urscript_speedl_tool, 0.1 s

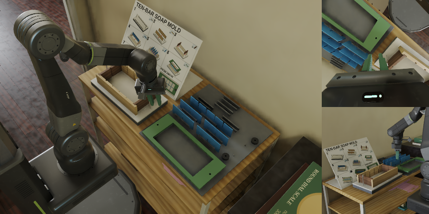R -25 969 804, 18 98 1, -97 17 14, 19. Base. Camera 1824, 0 78 63, 100 0 0

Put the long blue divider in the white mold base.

speedl(in_tool([-0.008, -0.170, 0.046, 0.00, 0.22, -0.67]), a=5)
rq_move(210)
set_base([0.000, 0.000, 0.00])
